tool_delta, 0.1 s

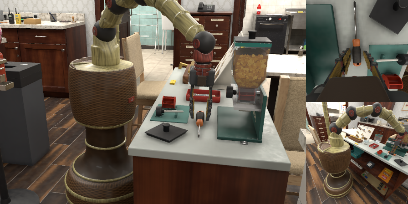R 186 445 1140, 0 100 0, -99 0 17, 45. Base. Camera 1241, 0 33 94, 100 0 0

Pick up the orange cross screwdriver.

R500500512500500500500
